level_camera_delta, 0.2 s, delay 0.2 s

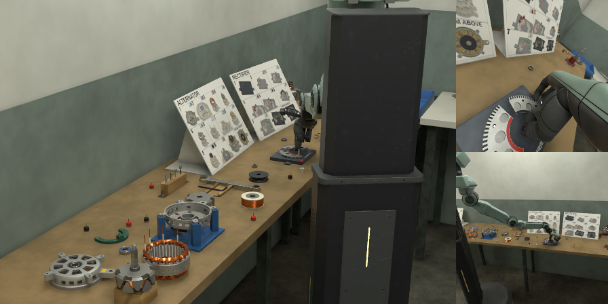R 277 867 2628, -10 100 -1, 9 1 100, 19, tips 23 30 129, 24 82 130, 8 54 75, -14 51 67. Base. Camera 884, 0 32 95, 100 0 0

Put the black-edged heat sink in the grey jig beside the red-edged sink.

R500502500500500500485t501515494i502485494m500500501r500500500 B500500500
